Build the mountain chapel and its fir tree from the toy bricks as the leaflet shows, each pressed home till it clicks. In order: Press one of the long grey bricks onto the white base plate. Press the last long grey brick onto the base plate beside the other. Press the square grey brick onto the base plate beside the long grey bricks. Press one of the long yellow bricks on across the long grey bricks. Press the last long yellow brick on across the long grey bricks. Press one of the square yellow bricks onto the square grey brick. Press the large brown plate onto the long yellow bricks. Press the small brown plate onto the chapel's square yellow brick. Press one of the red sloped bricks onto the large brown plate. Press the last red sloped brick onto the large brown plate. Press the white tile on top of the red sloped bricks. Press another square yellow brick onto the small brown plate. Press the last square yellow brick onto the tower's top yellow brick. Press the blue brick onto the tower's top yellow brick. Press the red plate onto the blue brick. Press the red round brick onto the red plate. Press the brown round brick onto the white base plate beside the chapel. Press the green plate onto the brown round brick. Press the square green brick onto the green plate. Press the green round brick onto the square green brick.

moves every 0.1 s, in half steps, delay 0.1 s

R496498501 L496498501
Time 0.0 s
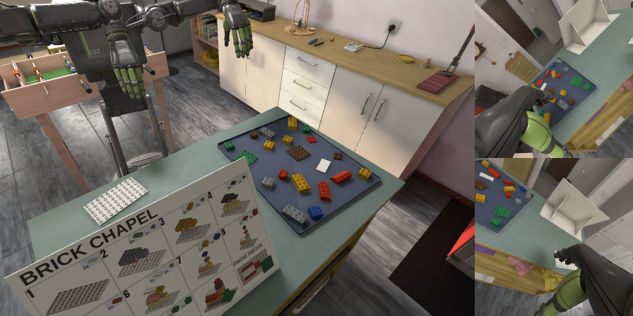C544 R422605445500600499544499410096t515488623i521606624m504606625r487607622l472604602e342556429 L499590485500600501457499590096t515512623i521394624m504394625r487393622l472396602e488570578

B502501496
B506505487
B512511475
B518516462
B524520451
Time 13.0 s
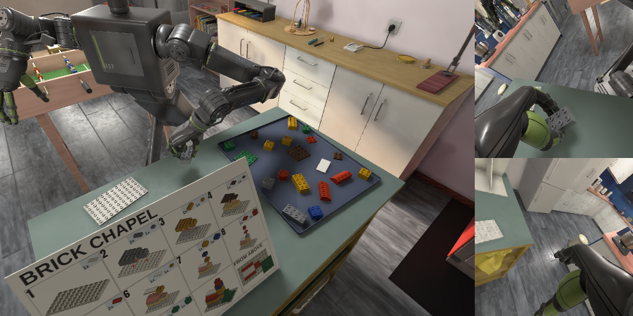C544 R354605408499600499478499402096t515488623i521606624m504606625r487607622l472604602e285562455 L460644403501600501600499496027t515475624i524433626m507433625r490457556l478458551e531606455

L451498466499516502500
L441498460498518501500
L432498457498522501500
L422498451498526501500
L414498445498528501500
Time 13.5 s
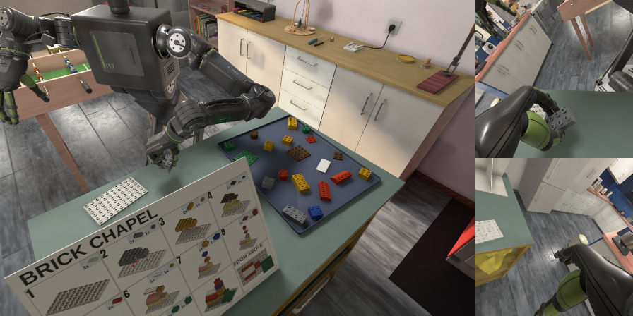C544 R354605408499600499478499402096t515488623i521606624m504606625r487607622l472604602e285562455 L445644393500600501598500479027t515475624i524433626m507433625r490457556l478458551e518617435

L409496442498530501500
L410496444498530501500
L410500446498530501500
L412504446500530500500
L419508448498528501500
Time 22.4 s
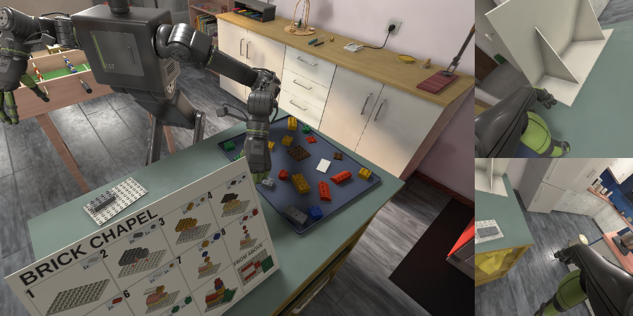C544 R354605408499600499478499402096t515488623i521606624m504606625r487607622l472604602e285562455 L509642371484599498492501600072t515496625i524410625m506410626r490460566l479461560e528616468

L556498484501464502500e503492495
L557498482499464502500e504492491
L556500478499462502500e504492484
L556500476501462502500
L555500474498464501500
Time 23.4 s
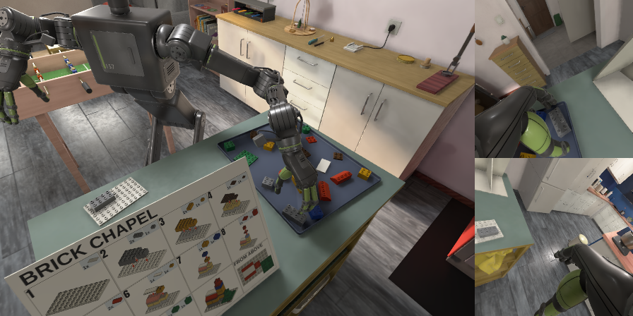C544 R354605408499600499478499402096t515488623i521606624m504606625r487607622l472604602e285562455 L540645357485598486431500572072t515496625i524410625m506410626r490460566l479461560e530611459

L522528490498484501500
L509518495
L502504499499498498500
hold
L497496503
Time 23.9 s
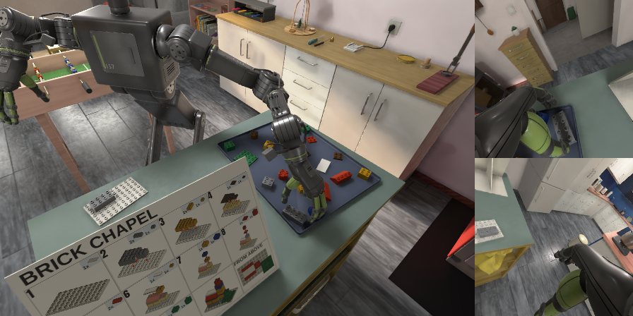C544 R354605408499600499478499402096t515488623i521606624m504606625r487607622l472604602e285562455 L545650355487598484424500564072t515496625i524410625m506410626r490460566l479461560e529611455

hold
hold
L497498505
hold
L499496504
hold
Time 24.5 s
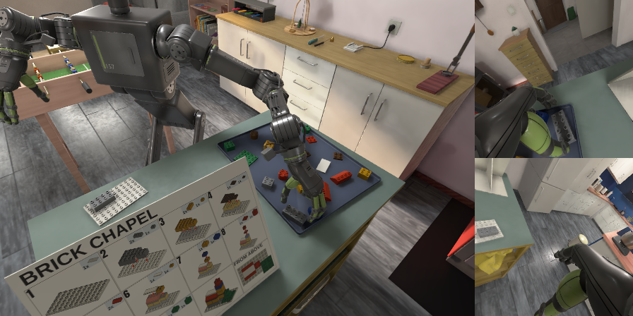C544 R354605408499600499478499402096t515488623i521606624m504606625r487607622l472604602e285562455 L544650355487598484424500565072t515496625i524410625m506410626r490460566l479461560e529611456

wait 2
L497508503
L495520504
L495526505
L497522503t500495500i500505500m500505500
L499514502
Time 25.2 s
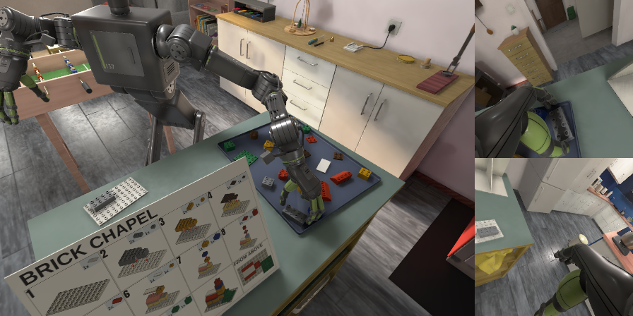C544 R354605408499600499478499402096t515488623i521606624m504606625r487607622l472604602e285562455 L544654355487598484424500565072t515496625i524410625m506410626r490460566l479461560e528613456

Li500505500m500505500
L499498502t500496500i500504500m500504500
Lt500493500i500504500m500504499
Lt501478498i499510500m500510498r500500498l501500498
Lt502465493i499517498m500516496r500500497
Lt502467494m500515497l501500497
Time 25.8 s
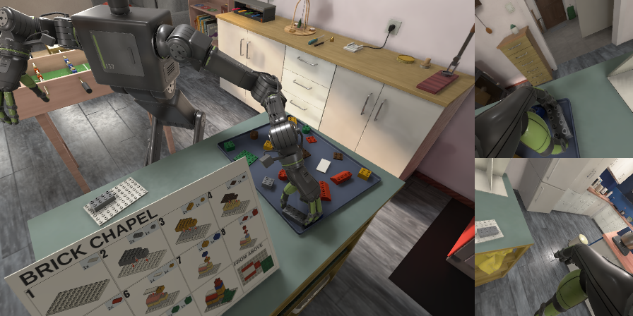C544 R354605408499600499478499402096t515488623i521606624m504606625r487607622l472604602e285562455 L544656356487598484424500565059t515490625i523416625m506416625r490460565l479461559e528614456

Lt502471495m500516497r500500497l501500497
L499492502t502479497i499512499m500512498r500500497
L499470502t502484499i499509500m500509499l500500497e508482500
L496448507500502500500t501488499i499506500m500506499r500500497
L481442530500508500500t501491500i500505500m500505500l500500498
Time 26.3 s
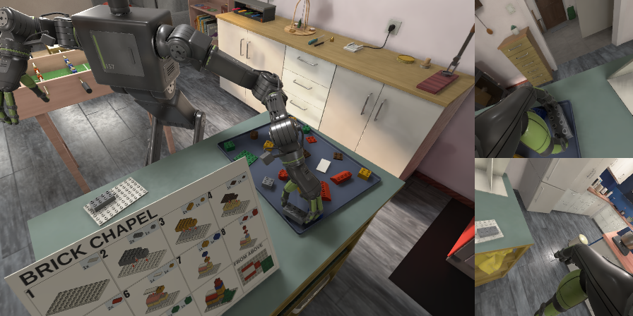C544 R354605408499600499478499402096t515488623i521606624m504606625r487607622l472604602e285562455 L544652356487598484424500565059t515490625i524417626m507417625r490460561l479461555e529613456

L464450558500512500500t500492500i500504500m500504500r500499497l500499498
L454468579501516502500t500490499i500505499m500505499
L448484587500518500500t501485499i499507500m499507499
L437494578500522500500t501480497i499510499m499510498r499499499l500499499
L422496561502528499500t501480498i499509500m499509499r499499499
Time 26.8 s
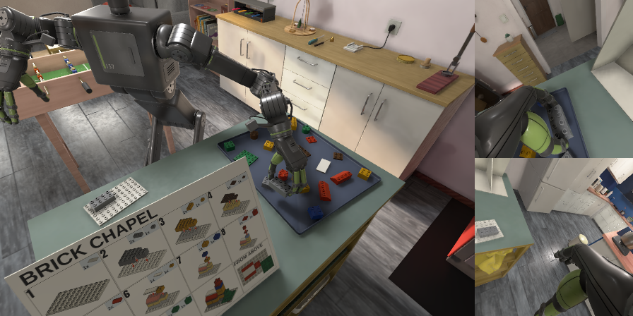C544 R354605408499600499478499402096t515488623i521606624m504606625r487607622l472604602e285562455 L533644373485598485433501574059t515491625i524417625m506417625r490459558l479460552e528618470

L407498540502532499500t501482498l500499499e489512534
L398500522501534502500t501485499i500508500m500508499r500499499l500499499e497502518
L394500507501536502500t501487499i500507499m500507499
L394500499502536499500m500506499r500499499
L394496492500536500500t500488499i499506499
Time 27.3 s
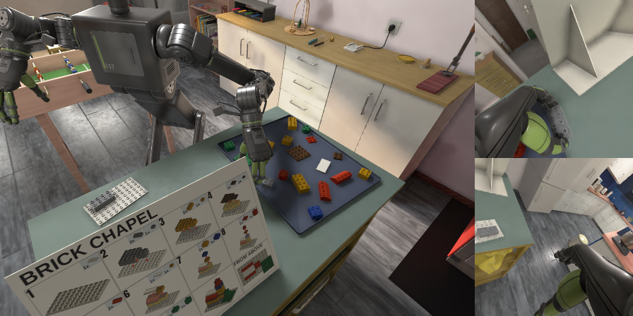C544 R354605408499600499478499402096t515488623i521606624m504606625r487607622l472604602e285562455 L507643381482598491459500591059t515491624i524417625m506417626r490458556l478458551e525622478

L395496490501534502500t500489499
L396496485501534502500m500505499
L395498482501536502500t500490499i500505500
L394498478498536501500
L398496477498534501500t500490500
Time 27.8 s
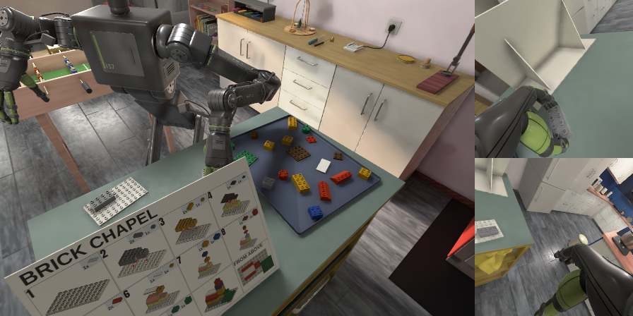C544 R354605408499600499478499402096t515488623i521606624m504606625r487607622l472604602e285562455 L478643377480598499492500600059t515491624i524417625m506417625r490457556l478458551e529616466

L407496478501530502500
L417496479501526502500e483498430
L417496478499526502500t500489500e459548435
L404496477499530502500t501487499i500506500m500505499e441566429
L397496475498534501500t501485499m500506499e431560424
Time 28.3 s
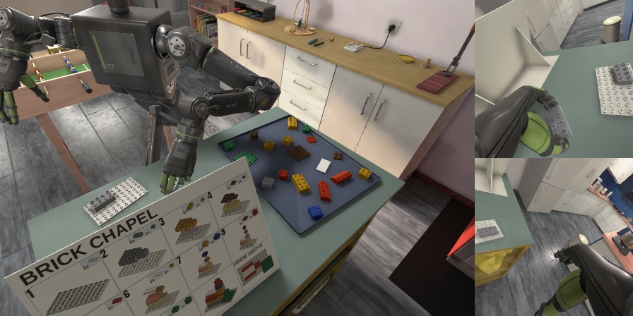C544 R354605408499600499478499402096t515488623i521606624m504606625r487607622l472604602e285562455 L454643371479598505520499598059t515491624i524417625m506417625r490457556l478458551e525612445

L397496475498534501500t501484499i499507500m500507499
L398498477500534500500t501485499
L398498477500534500500t501486499
L402502477498532501500
L409506480498530501500t501487499
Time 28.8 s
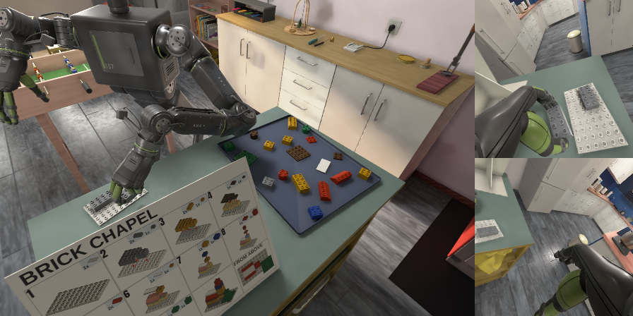C544 R354605408499600499478499402096t515488623i521606624m504606625r487607622l472604602e285562455 L425643365483598511551499586059t515491624i523417625m506417625r490457556l478458551e505625425

L424514482498524501500m500506499
L444524486499518502500
L467532493501510502500
L487532499500504500500
L499524502
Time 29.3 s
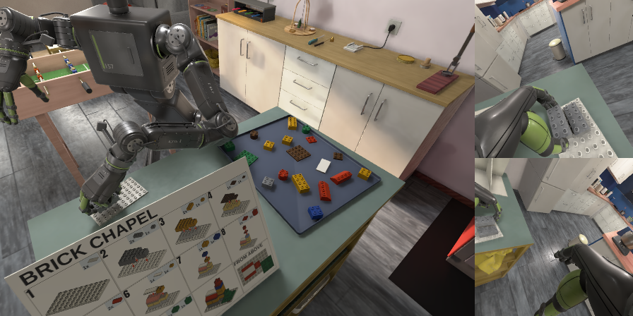C544 R354605408499600499478499402096t515488623i521606624m504606625r487607622l472604602e285562455 L409650361484598514565499576059t515491624i523417625m506417625r490457556l478458551e490628416

hold
hold
L501498502
hold
hold
hold
L502498501
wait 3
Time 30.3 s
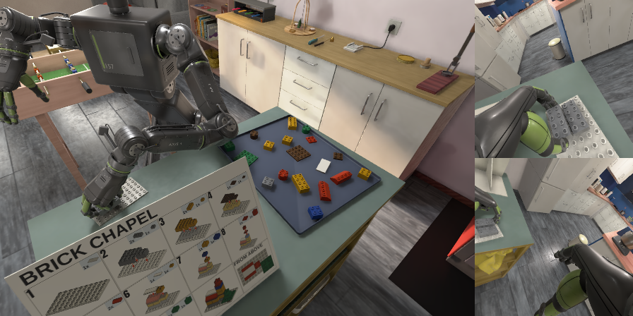C544 R354605408499600499478499402096t515488623i521606624m504606625r487607622l472604602e285562455 L410653361485598514565500576059t515491624i523417625m506417625r490457556l478458551e490629417

L501502502498500501500
L499506502
L499506502
L498506501
L500506500
L501506502
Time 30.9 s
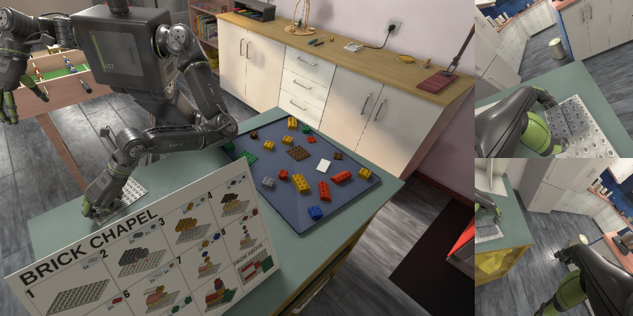C544 R354605408499600499478499402096t515488623i521606624m504606625r487607622l472604602e285562455 L410654361484598513565500576059t515491624i523417625m506417625r490457556l478458551e490630418

L501506504
hold
hold
L501500502
L501494502t499487499i500506499
L499494504
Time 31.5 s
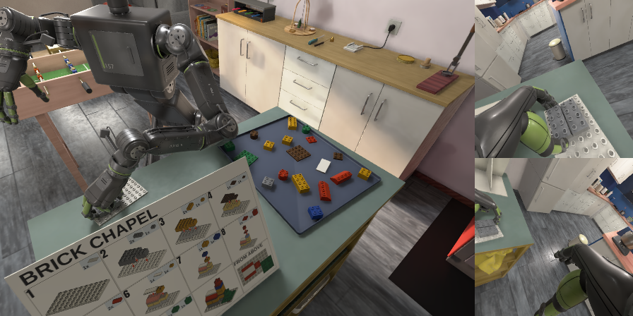C544 R354605408500600499478499402096t515488623i521606624m504606625r487607622l472604602e285562455 L409655360484598513565500576059t515491624i523417625m506417625r490457556l478458551e490630418

L499496504498500501500
hold
L501500502t501488499i500506500
L501504502
L501506502t501489499i500505500
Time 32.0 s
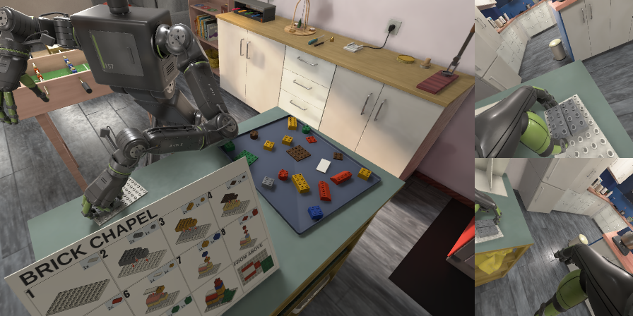C544 R354605408499600499478499402096t515488623i521606624m504606625r487607622l472604602e285562455 L409655361484598512565501576059t514491624i524417625m506417625r490457556l478458551e490630418

L501506502m500505500
hold
Lt501490500
hold
Lt501491500i499504500m499504499
L501498504
L501494504
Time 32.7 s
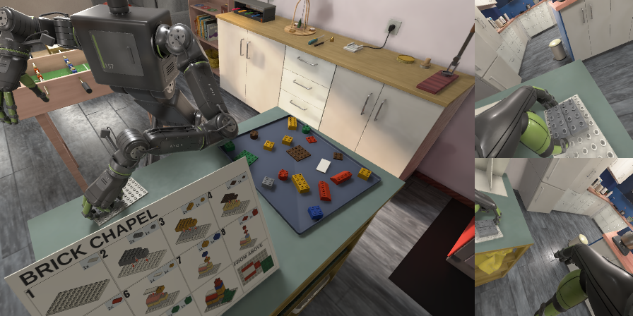C544 R354605408500600499478499402096t515488623i521606624m504606625r487607622l472604602e285562455 L409655361484598512565501576060t515491624i524417625m506417625r490457556l478458551e490630418

L499494502498498499500t501489500i500505500m500505500
L499496502498496499500t501488500i500506500m500506500
L499498504498496501500
L501500502t501488499
L502504501t501487499m500506499
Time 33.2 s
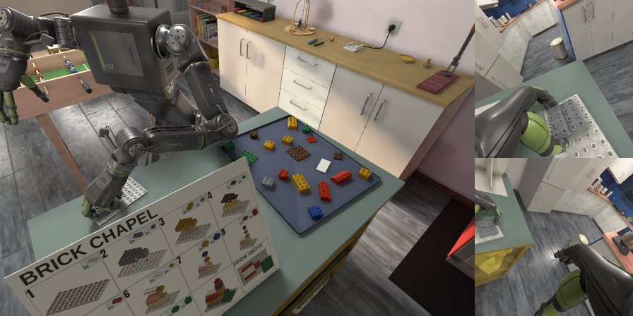C544 R354605408499600499478499402096t515488623i521606624m504606625r487607622l472604602e285562455 L409655361484598511564501577059t515491624i524417625m506416626r490457556l478458551e490631419

L501506502i499507500
L501506502
Lt500488500i499506500
L501506502
hold
Lt500491500i500505500m500504500
L501502502t500497500i500501500m500501500
L501498502t500501500i500499500m500499500
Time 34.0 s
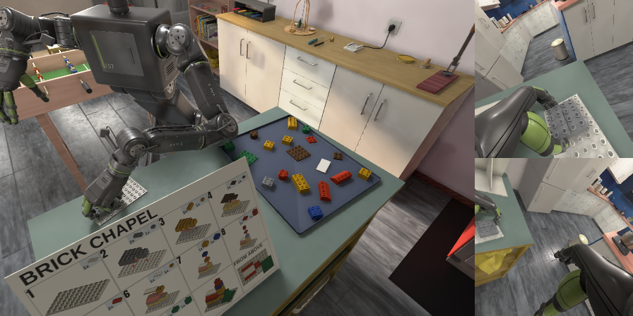C544 R354605408500600499478499402096t515488623i521606624m504606625r487607622l472604602e285562455 L409655361484598511564502577060t515491625i524417625m506417626r490457556l478458551e490631419

L501498502t500503500i500497500m500497500
L501494502t500504500i500495500m500496500
L501478504497500503500i500496500m500496500
L501462504491500507500r500501502l500501502
L495468497489500511500r500501504l500501503
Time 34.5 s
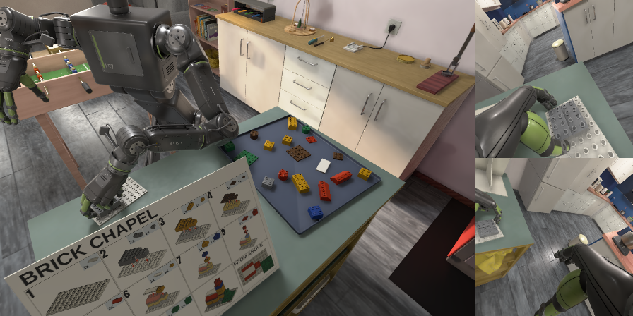C544 R354605408500600499478499402096t515488623i521606624m504606625r487607622l472604602e285562455 L409652361483598509563504577068t515495625i524412626m506412626r490457556l478458551e490630419

L486480487487500514500l501503504
L477488475487500512500r500501506l501501505
L471492469488500510500t500499500r500500504
L477496475l500500503
L486500487499500502500r500500502
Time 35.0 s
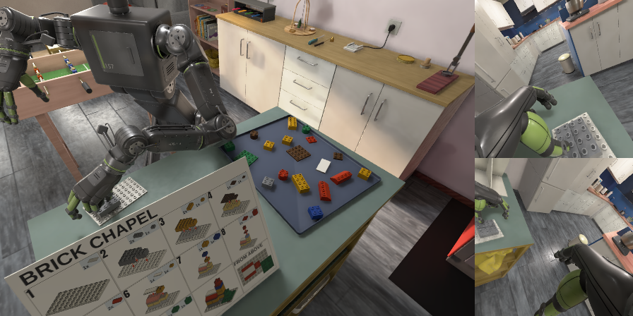C544 R354605408499600499478499402096t515488623i521606624m504606625r487607622l472604602e285562455 L403648355473596499562519576069t515496625i524412625m506411626r490459563l479460557e488632419

L495506497l500500502
L501512502
L502518501r500501501
L501524502r500501501
L501532502
